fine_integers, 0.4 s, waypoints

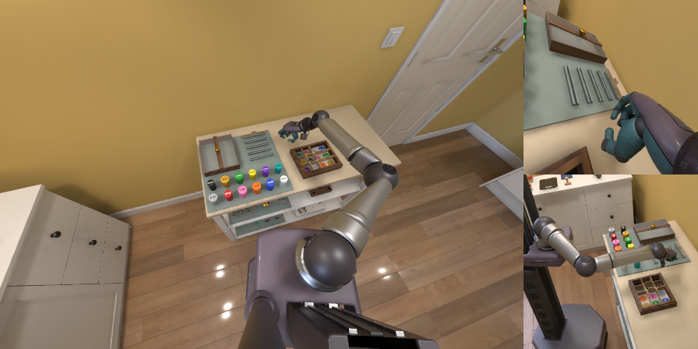R 681 48 78, 5 9 -99, 44 89 10, 8, tips 17 31 106, 18 64 107, 7 43 74, -10 40 66, -21 40 59. Base. Camera 11 155 812, 51 2 -86, 4 -100 0
68078,4837,7792,7110,30292,1556,752,1723,3090,10626,1782,6364,10736,662,4319,7400,-975,3998,6584,-2102,3956,5944,0,0,0

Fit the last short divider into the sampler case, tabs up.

73169,15341,7706,14223,27368,1456,759,1728,3015,10677,1779,6356,10727,660,4326,7418,-980,3989,6586,-2076,3953,5940,-9,-9,0
